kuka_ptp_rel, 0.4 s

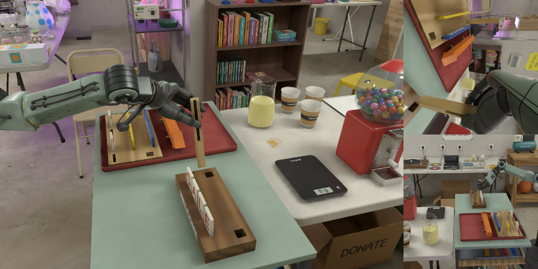R joints 68 15 93 43 -69 -121, 435 -541 217, 35 -73 -59, 87 49 -9, 17, tips 20 36 149, 27 72 151, 5 72 150, -17 66 145. Torso joints 776. Base. Camera -287 -861 650, 79 33 -52, 39 -92 1

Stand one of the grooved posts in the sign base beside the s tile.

PTP_REL {A1 4.28, A2 7.10, A3 -12.04, A4 7.68, A5 -7.74, A6 -14.51}
GRIP(2.6)
